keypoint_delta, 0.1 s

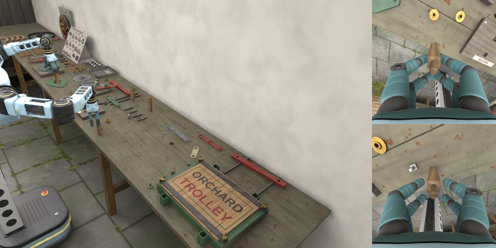R -512 880 1407, 0 100 0, 36 0 -93, 33, tips 18 -25 131, 19 24 131, -19 24 131, -19 -25 131. L -920 764 1877, 0 100 0, 89 0 -45, 16, tips 19 16 130, 19 -16 130, -19 -5 127, -19 5 127. Base. Camera 1797, 2 53 85, 100 -3 0

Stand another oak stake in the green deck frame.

R500500500503500492497500507t500506500i500494500m500495500r500506500 L500500500486500507513500493t500482493i500529485m500516491r500484491
